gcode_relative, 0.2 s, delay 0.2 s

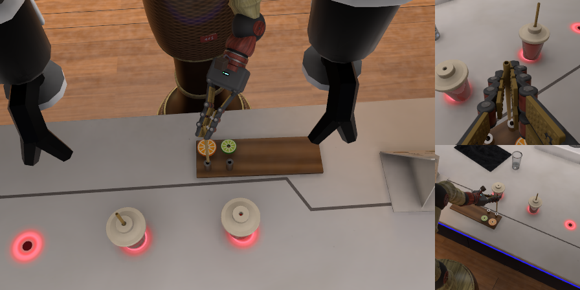R 655 -124 1161, 62 -58 -53, -69 -73 -1, 6. Camera 1152 -217 2049, -45 11 -89, 27 96 -2

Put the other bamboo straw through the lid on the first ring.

G91 G1 X40.1 Y6.2 Z20.9 A-0.1 B0.1 C1.4 S0.4
